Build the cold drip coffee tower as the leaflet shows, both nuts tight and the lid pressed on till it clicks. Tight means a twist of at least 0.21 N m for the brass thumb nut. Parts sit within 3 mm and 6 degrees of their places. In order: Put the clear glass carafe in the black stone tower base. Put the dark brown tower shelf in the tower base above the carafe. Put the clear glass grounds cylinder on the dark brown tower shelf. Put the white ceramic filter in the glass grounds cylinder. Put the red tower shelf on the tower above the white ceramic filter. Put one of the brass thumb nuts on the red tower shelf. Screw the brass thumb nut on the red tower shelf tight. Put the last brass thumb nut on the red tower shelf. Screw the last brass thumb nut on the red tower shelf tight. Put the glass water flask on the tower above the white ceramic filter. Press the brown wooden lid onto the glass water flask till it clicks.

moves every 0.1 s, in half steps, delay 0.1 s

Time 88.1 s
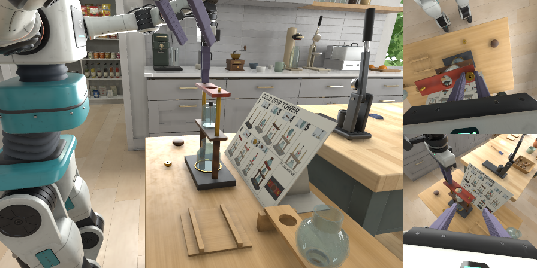C521 R496503413541579546575500433080e460483315 L503534470500600501500499600027e447484516

L503498500499562498500
L503498500499524498500
hold
hold
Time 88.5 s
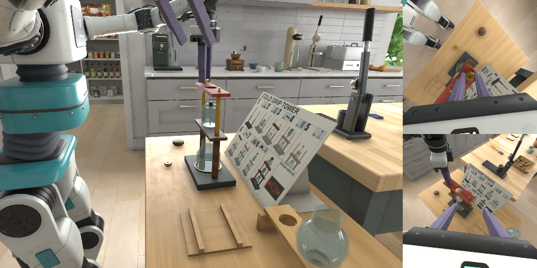C521 R496503413541579546575500433080e460483315 L503534470501600500546500589027e447485517

L501498502500498500515
L501498502500498500510
hold
hold
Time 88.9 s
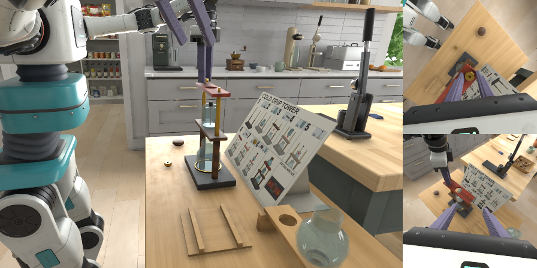C521 R496503413541579546575500433080e460483315 L503534470501600500546499589042e447484517

hold
hold
L500500500500492500500
L500500500500456500500
